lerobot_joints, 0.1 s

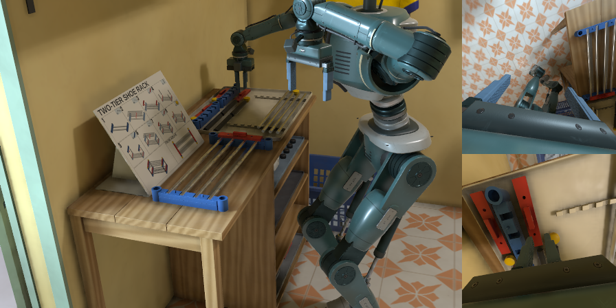R joints 70 91 -94 62 102 -69 -90, 295 -700 67, 0 0 -100, -86 51 0, 22. L joints 144 70 -112 126 -57 103 -94, 300 279 353, -1 0 -100, 48 -88 0, 110. Torso joints 380. Base. Camera 694 1524 784, -14 -90 -42, -98 17 -5
{"right_j1.pos": 70.2, "right_j2.pos": 90.9, "right_j3.pos": -94.1, "right_j4.pos": 62.2, "right_j5.pos": 102.1, "right_j6.pos": -69.3, "right_j7.pos": -90.3, "right_grip.pos": 20, "left_j1.pos": 144.1, "left_j2.pos": 69.8, "left_j3.pos": -111.5, "left_j4.pos": 126.4, "left_j5.pos": -57.5, "left_j6.pos": 103.4, "left_j7.pos": -94.4, "left_grip.pos": 100, "t1.pos": 379.5, "forward.pos": 0.0, "left.pos": 0.0, "turn_left.pos": 0.0}

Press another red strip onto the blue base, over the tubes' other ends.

{"right_j1.pos": 70.2, "right_j2.pos": 87.6, "right_j3.pos": -95.7, "right_j4.pos": 51.6, "right_j5.pos": 105.7, "right_j6.pos": -69.7, "right_j7.pos": -98.2, "right_grip.pos": 20, "left_j1.pos": 144.0, "left_j2.pos": 70.0, "left_j3.pos": -111.7, "left_j4.pos": 126.7, "left_j5.pos": -57.7, "left_j6.pos": 103.2, "left_j7.pos": -94.4, "left_grip.pos": 100, "t1.pos": 381.3, "forward.pos": -0.1, "left.pos": 0.0, "turn_left.pos": 0.0}
